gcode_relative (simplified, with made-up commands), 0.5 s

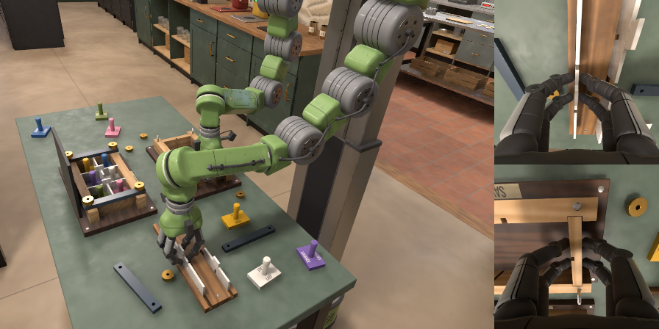R 382 -83 48, 0 0 -100, 1 100 0, 15, tips 19 -16 146, 18 15 145, -18 15 146, -18 -15 146. L 593 164 38, 0 0 -100, -100 0 0, 7, tips 18 12 147, 18 -11 147, -18 -12 147, -18 11 147. Base. Camera 839 705 697, -51 -66 -55, -82 56 9

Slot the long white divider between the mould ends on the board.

T1 G91 G1 X1.1 Y-1.5 Z33.8 A0.0 B0.0 C0.0 S28.7
T1 M100 (thumb) 0.0 -5.6 1.1
T1 M100 (index) 0.0 6.6 0.6
T1 M100 (middle) 0.0 6.9 0.7
T1 M100 (ring) 0.0 -6.8 1.1
T2 G91 G1 X-0.3 Y-0.1 Z-0.5 A0.0 B0.0 C0.0 S0.0
T2 M100 (thumb) 0.0 -14.0 -6.2
T2 M100 (index) 0.0 18.9 -9.0
T2 M100 (middle) 0.0 18.0 -9.1
T2 M100 (ring) 0.0 -19.0 -9.1
